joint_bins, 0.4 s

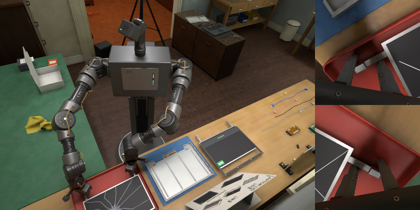R joints 82 22 -123 53 -54 14 -32, 632 -319 14, 2 1 -100, -35 -94 -2, 40. L joints 78 -13 -115 64 -64 -1 62, 496 -51 14, 1 0 -100, 96 -28 1, 39. Torso joints 804. Base. Camera 1054 32 1210, -68 6 -73, 4 100 4

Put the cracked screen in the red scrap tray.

129 129 125 130 131 129 118 89 129 127 126 127 130 131 116 88 128 128 128 128
